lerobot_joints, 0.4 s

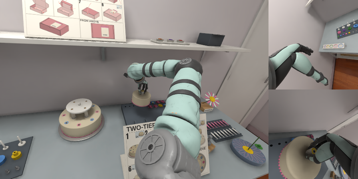R joints 54 117 -75 87 104 -91 131, 275 -731 230, -1 0 -100, -37 -93 1, 13, tips 13 25 104, 20 50 105, 4 52 106. L joints 15 131 17 98 147 -85 47, 408 363 507, 0 0 -100, -100 0 0, 81, tips 13 10 103, 18 -89 104, 3 -90 105. Torso joints 281. Base. Head -66 27. Camera 77 -86 616, 32 -81 -48, -91 -41 8
{"right_j1.pos": 54.5, "right_j2.pos": 116.8, "right_j3.pos": -75.0, "right_j4.pos": 86.9, "right_j5.pos": 104.3, "right_j6.pos": -90.9, "right_j7.pos": 131.1, "right_grip.pos": 16, "right_thumb_x.pos": 13.3, "right_thumb_y.pos": 25.0, "right_thumb_z.pos": 104.3, "right_index_x.pos": 20.5, "right_index_y.pos": 49.9, "right_index_z.pos": 105.0, "right_middle_x.pos": 3.9, "right_middle_y.pos": 51.5, "right_middle_z.pos": 105.8, "left_j1.pos": 14.8, "left_j2.pos": 130.8, "left_j3.pos": 17.3, "left_j4.pos": 97.9, "left_j5.pos": 146.7, "left_j6.pos": -85.2, "left_j7.pos": 47.3, "left_grip.pos": 100, "left_thumb_x.pos": 12.7, "left_thumb_y.pos": 10.3, "left_thumb_z.pos": 103.3, "left_index_x.pos": 17.8, "left_index_y.pos": -89.1, "left_index_z.pos": 104.3, "left_middle_x.pos": 3.4, "left_middle_y.pos": -89.5, "left_middle_z.pos": 105.2, "t1.pos": 280.5, "forward.pos": 0.0, "left.pos": 0.0, "turn_left.pos": 0.0, "pan.pos": -65.9, "tilt.pos": 26.8}

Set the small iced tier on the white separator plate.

{"right_j1.pos": 58.4, "right_j2.pos": 108.6, "right_j3.pos": -67.5, "right_j4.pos": 86.4, "right_j5.pos": 99.7, "right_j6.pos": -94.8, "right_j7.pos": 125.1, "right_grip.pos": 0, "right_thumb_x.pos": 15.3, "right_thumb_y.pos": 48.9, "right_thumb_z.pos": 94.2, "right_index_x.pos": 18.1, "right_index_y.pos": 38.5, "right_index_z.pos": 100.2, "right_middle_x.pos": 4.1, "right_middle_y.pos": 38.1, "right_middle_z.pos": 99.5, "left_j1.pos": 15.0, "left_j2.pos": 130.6, "left_j3.pos": 17.2, "left_j4.pos": 98.0, "left_j5.pos": 146.7, "left_j6.pos": -85.3, "left_j7.pos": 47.4, "left_grip.pos": 100, "left_thumb_x.pos": 12.7, "left_thumb_y.pos": 10.3, "left_thumb_z.pos": 103.3, "left_index_x.pos": 17.8, "left_index_y.pos": -89.1, "left_index_z.pos": 104.3, "left_middle_x.pos": 3.4, "left_middle_y.pos": -89.5, "left_middle_z.pos": 105.2, "t1.pos": 280.7, "forward.pos": -0.1, "left.pos": 0.1, "turn_left.pos": 0.0, "pan.pos": -65.8, "tilt.pos": 26.8}
